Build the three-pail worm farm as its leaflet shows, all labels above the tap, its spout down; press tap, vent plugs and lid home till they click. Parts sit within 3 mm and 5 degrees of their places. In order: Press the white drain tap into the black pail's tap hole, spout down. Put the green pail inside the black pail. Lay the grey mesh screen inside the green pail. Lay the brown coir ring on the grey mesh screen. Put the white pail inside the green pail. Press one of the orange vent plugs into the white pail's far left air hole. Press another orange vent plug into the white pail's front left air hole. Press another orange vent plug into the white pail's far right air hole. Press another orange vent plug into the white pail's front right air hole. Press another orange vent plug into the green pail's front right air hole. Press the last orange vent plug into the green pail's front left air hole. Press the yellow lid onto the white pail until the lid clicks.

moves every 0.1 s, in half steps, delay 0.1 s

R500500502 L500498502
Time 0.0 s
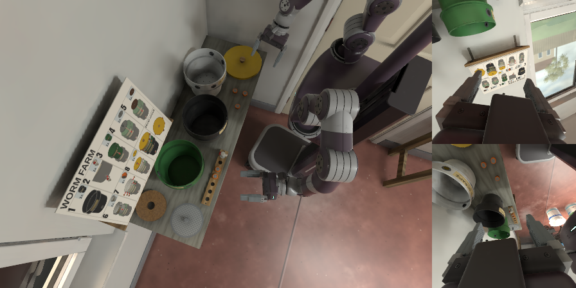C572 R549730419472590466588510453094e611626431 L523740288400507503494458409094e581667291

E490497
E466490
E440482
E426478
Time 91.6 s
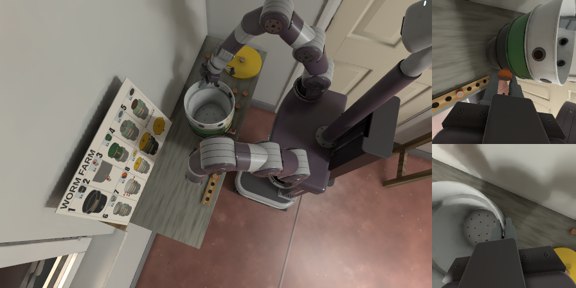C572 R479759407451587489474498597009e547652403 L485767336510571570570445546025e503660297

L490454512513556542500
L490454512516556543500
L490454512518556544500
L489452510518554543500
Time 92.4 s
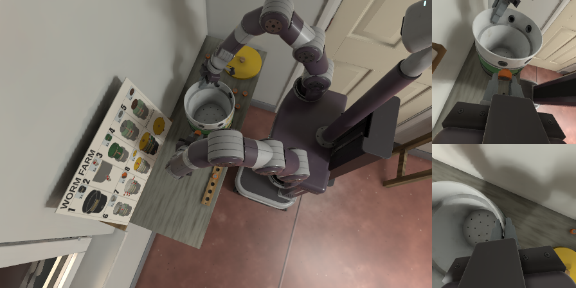C572 R479759407451587489474498597009e547652403 L480748340524565572595500469025e507655300

hold
hold
hold
hold
L504532516
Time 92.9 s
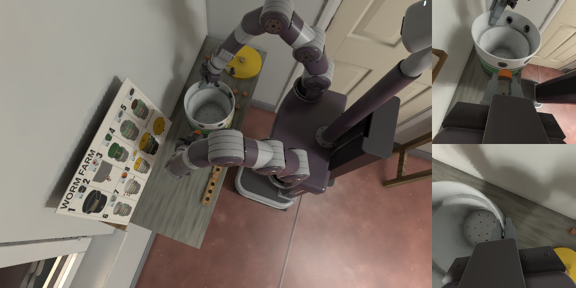C572 R479759407451587489474498597009e547652403 L480748340524564573595500469025e508655299

L505562530
L505558537
L508540533
L510520526
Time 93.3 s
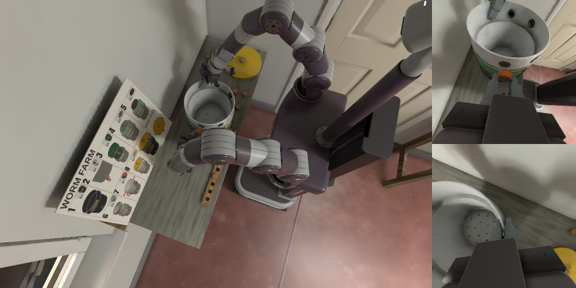C572 R479759407451587489474498597009e547652403 L480758346525564573595500468025e502661303

R506498498 L509504520
R504498494 L508498516
R502498493 L507498512
R501500491 L507498514
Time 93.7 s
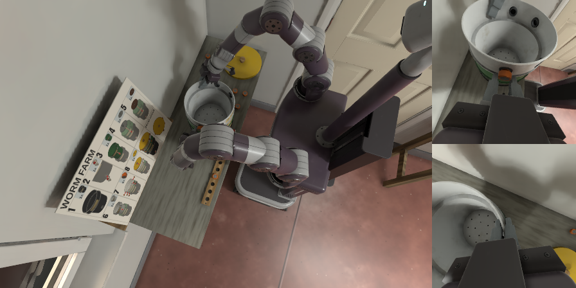C572 R480759407451587489474498597009e547652403 L482761350524565572595500469025e502662306

R500500489 L506498517502500499500
L505498513
hold
hold
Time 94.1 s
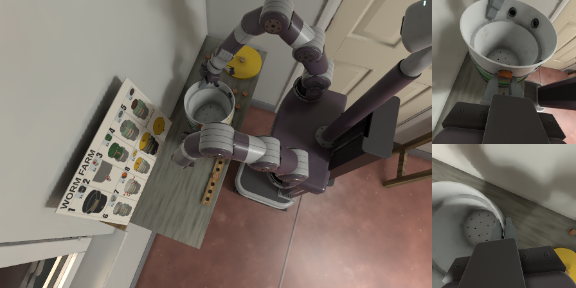C572 R479759407451587489474498597009e547652403 L482761351524565572595500469026e502662307

R504500494 L505498507
R506500500 L504498505
R504498501498500501500
hold
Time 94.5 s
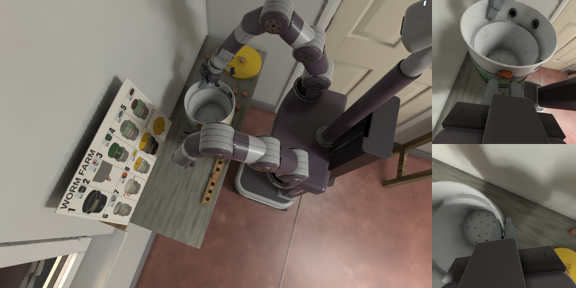C572 R480759407451587489474498597009e547652403 L482761352524564573595500469025e502662307

L503498501
hold
L503498501500500500516
hold
R504500499497500499500
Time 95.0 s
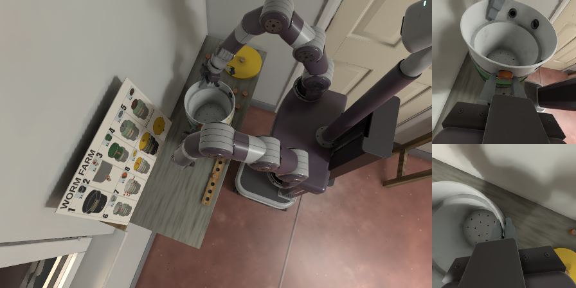C572 R480759407451587489474498596009e547652404 L482761352524564573595500469042e502662307

hold
L500498494
L491494465
L484492440499496498500
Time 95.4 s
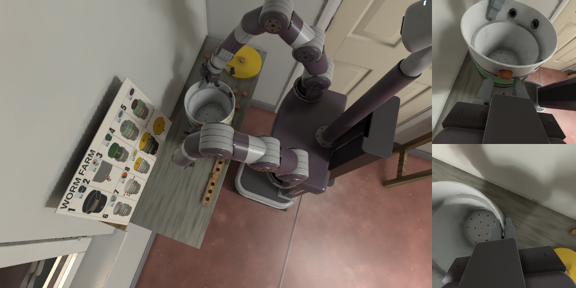C572 R480759407452587488474499596009e547652404 L482760349524564573595500469041e502662305

L493510445493476481500
L505530462486456462500
L513538472485446452500
L515538476485444454500
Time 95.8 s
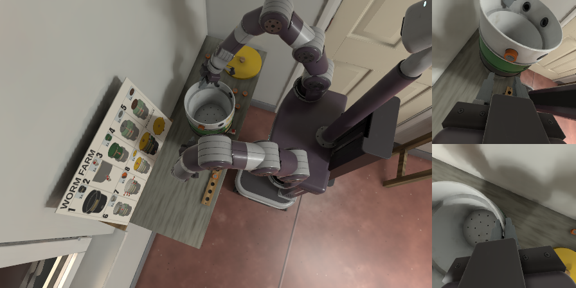C572 R480759407452587488474498596009e547652404 L481766339518565574597475498041e500665298

L516538475485444454500
L516536475487444454500
L516536475487444454500
L516538473489444453500
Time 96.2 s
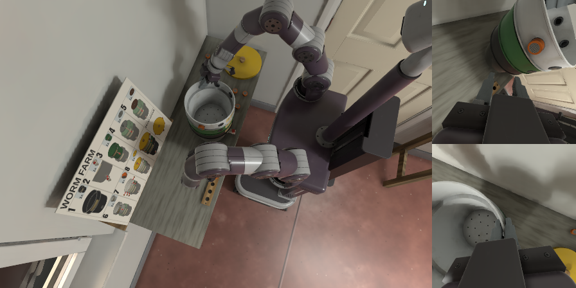C572 R480759407452587488474498596009e547652404 L485774334510567574573445540041e498668293

L516536473492444454500
L516534475492444456500
L516534475492442456500
L515534476494442455500
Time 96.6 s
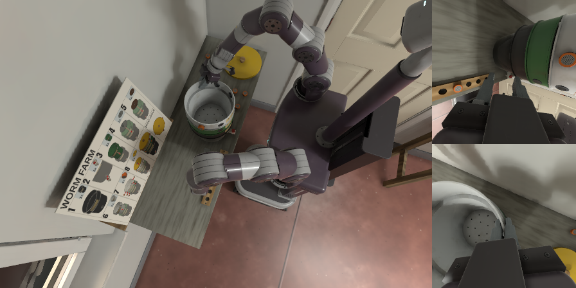C572 R480759407452587488474498596009e547652404 L487781329503569573533431564041e497672289

L516534475497444456500
L516532473497442456500
L516532473499442456500
L516532475499442458500
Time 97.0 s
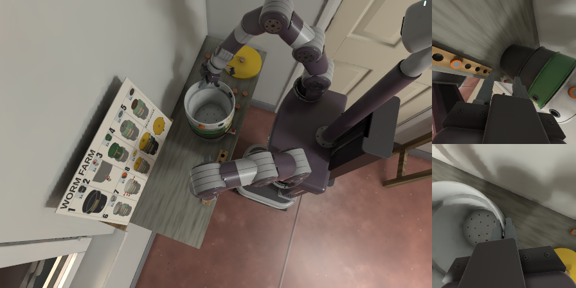C572 R480759407452587488474498596009e547652404 L491790322494571570470431566041e495680281

L519534476501442457500
L516532475501440457500
L516532475502440459500
L518532474505442460500
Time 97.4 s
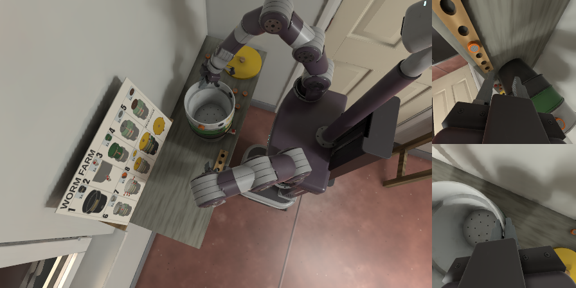C572 R480759407452587488474498596009e547652404 L494798317487573567424449540041e495686275

L516532475506440459500
L516530475505440462500
L516532475507438461500
L516532475508438463500
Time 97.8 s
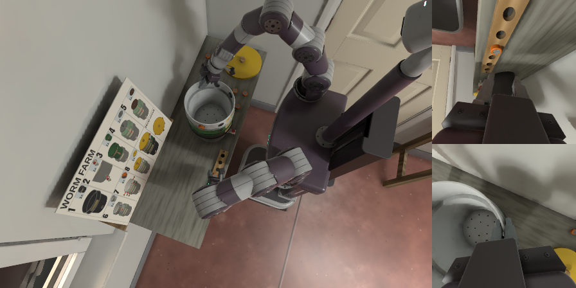C572 R480759407452587488474498596009e546652404 L498805311479575563403476496041e496694267

L518530474510438462500e505538466
L517528477510442464500e507534468
L510516486506464481500e505520485
R504498501 L505504496e501506497
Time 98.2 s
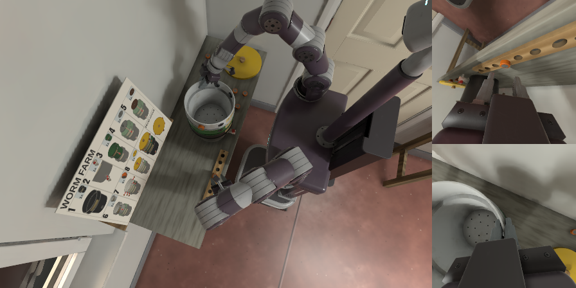C572 R480759407452587488474498596009e546652404 L500811306472576559410500457041e498701261

Le499500503
hold
L499500504
L493512522
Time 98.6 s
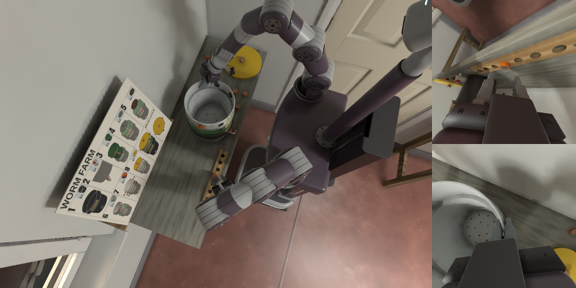C572 R480759407452587488474498596009e546652404 L500811306472576558410500457041e498701261

L485524540498502501500
L485530540
L491532527
L496530512
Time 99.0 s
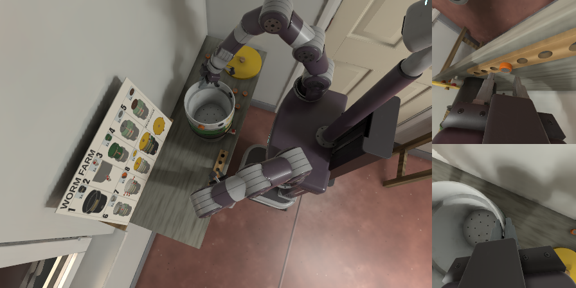C572 R479759407452587488474498596009e546652404 L497817313473577558409500458041e493706270

L501524504
L503514501
hold
hold
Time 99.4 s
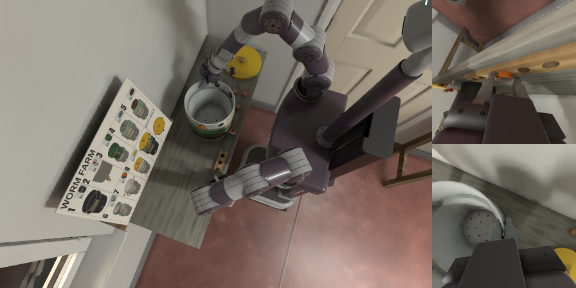C572 R480759407452587488474498596009e546652404 L497822314473577558409500458041e492712272

hold
L502498499500500500460
L502498499500500500460
L502498499500500500470
L503498501
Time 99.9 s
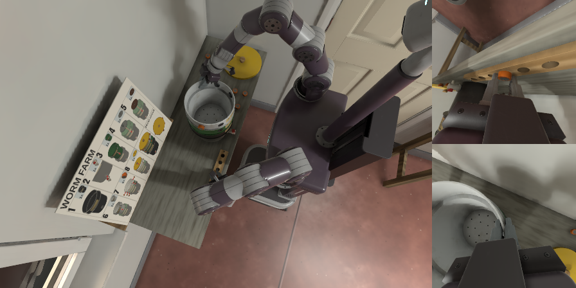C572 R480759407452587488474498596009e546652404 L497822314473577558409500458026e492712272

hold
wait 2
L503470501499502503500
L504442505498510507500
L507432514497530516500
